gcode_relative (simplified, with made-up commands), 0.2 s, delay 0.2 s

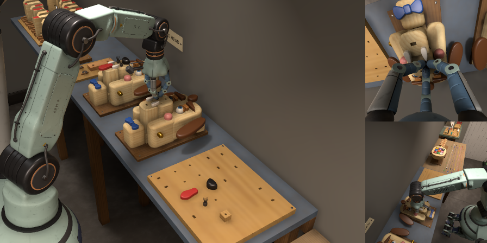R 438 234 154, 2 0 -100, 57 82 1, 5, tips 0 -10 146, 9 5 146, -9 5 146. Base. Camera -16 -933 957, 35 73 -59, 91 -42 2

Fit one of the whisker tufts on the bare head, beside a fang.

G91 G1 X0.0 Y0.0 Z0.0 A0.0 B0.0 C0.0 S26.4
M100 (thumb) 0.0 -7.9 1.4
M100 (index) 5.7 3.6 0.7
M100 (middle) -4.8 3.6 0.6
